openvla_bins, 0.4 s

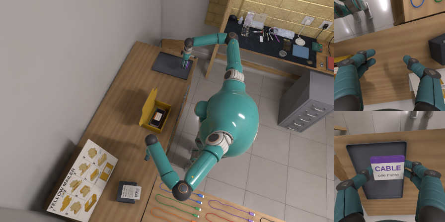R 147 -387 1784, -6 46 88, -33 83 -46, 64, tips 0 -44 145, 12 38 147, -12 38 147. L -92 270 1372, -4 47 88, -58 71 -41, 62, tips 0 40 145, 12 -39 147, -12 -39 147. Base. Camera 1510, 4 -47 -88

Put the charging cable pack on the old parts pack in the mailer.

95 190 96 127 130 129 100 128 128 128 128 128 128 128 128 128 128 128 128 128 128 128 127 128 128 128 128 128 128 128 128 128 128 128 128
